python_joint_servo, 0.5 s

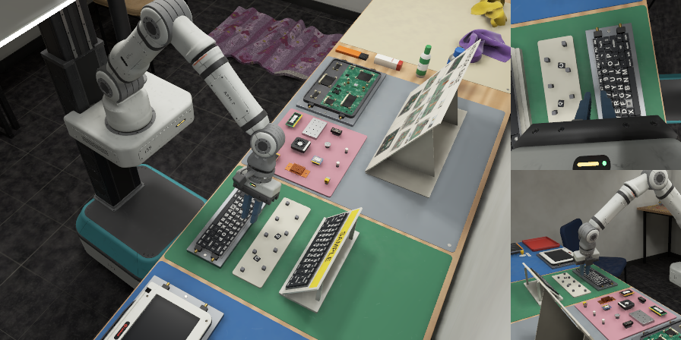R joints 3 36 93 -28 52 102, 638 -117 47, 2 -37 -93, -100 -4 0, 17. Torso joints 388. Camera 1119 -731 1085, -40 54 -74, 80 60 -1
arm.servo_j([0.061, 0.627, 1.630, -0.484, 0.903, 1.772])
arm.gripper.move(0.017)
torso.move(0.388)

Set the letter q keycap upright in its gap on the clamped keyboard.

arm.servo_j([0.032, 0.849, 1.241, -0.423, 1.118, 1.850])
